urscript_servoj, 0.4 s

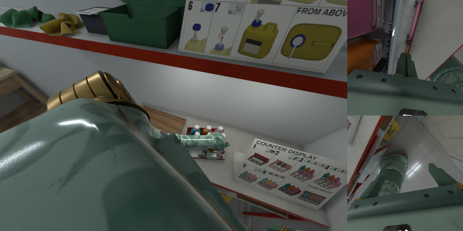R joints 17 43 -44 110 78 -110 81, 326 -249 187, 0 0 -100, 0 -100 0, 110. L joints 14 9 -31 72 41 -95 18, 376 169 56, 2 3 -100, -60 -80 -4, 2. Torso joints 619. Base. Head 57 51. Camera 54 63 791, 34 52 -78, 84 -55 0
servoj([0.2906, 0.7539, -0.7656, 1.9255, 1.3541, -1.9213, 1.4134]) # right
rq_move(0) # right
servoj([0.2380, 0.1633, -0.5366, 1.2588, 0.7229, -1.6525, 0.3147]) # left
rq_move(250) # left
set_torso([0.619])
set_base([0.000, 0.000, 0.0000])
set_head([0.9926, 0.8987])

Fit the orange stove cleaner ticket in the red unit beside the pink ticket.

servoj([0.2396, 0.1623, -0.5375, 1.2554, 0.7216, -1.6513, 0.3145]) # left
rq_move(216) # left
set_base([0.000, 0.000, 0.0001])
set_head([0.9915, 0.8982])
